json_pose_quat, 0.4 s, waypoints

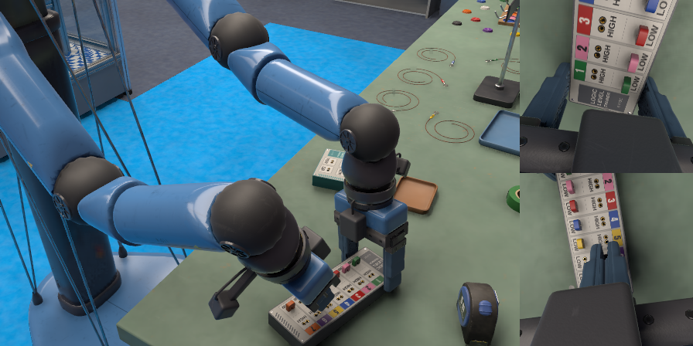R 690 -184 62, 16 47 -87, 95 -31 0, 5. L 715 -63 22, 13 -4 -99, -94 31 -14, 71. Camera 885 -618 592, -45 68 -58, 84 54 -1
{"right": {"position": [0.690, -0.184, 0.062], "rotation": [0.151, -0.781, -0.568, -0.210], "gripper": 0.005}, "left": {"position": [0.715, -0.063, 0.022], "rotation": [0.044, -0.586, 0.808, -0.054], "gripper": 0.071}}

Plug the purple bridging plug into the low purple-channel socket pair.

{"right": {"position": [0.672, -0.178, 0.058], "rotation": [0.152, -0.781, -0.568, -0.208], "gripper": 0.000}, "left": {"position": [0.714, -0.062, 0.005], "rotation": [0.046, -0.586, 0.807, -0.052], "gripper": 0.062}}
